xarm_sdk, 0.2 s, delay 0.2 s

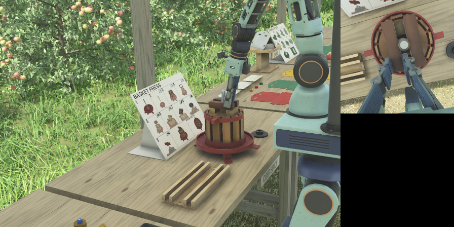R 367 -125 1023, 22 0 -98, 1 -100 0, 23. Base. Camera -276 1368 1509, 50 -81 -31, -86 -51 -6
arm.set_servo_cartesian([367.2, -125.4, 1022.6, 179.7, -12.6, 0.9])
arm.set_gripper_position(140)
base.move(0.0, 0.0, 0.0)

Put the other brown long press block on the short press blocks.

arm.set_servo_cartesian([367.1, -125.4, 1022.8, 179.7, -12.6, 0.9])
arm.set_gripper_position(232)
base.move(-0.1, -0.1, 0.0)
